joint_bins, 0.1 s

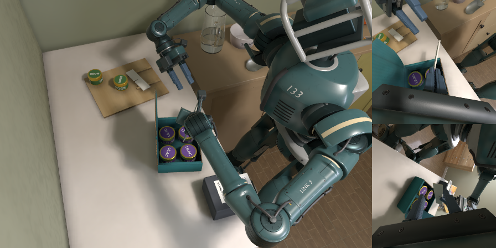R joints 103 71 -108 107 148 -76 -22, 358 -203 165, -31 76 -57, -58 33 75, 46. L joints 86 30 -86 110 -72 56 -54, 369 -59 142, -16 -65 -74, -81 51 -27, 2. Torso joints 381. Base. Camera 589 530 961, -19 -56 -80, -96 27 4

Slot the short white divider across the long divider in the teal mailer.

127 125 129 117 123 118 113 108 131 126 124 121 130 130 137 0 126 128 128 128
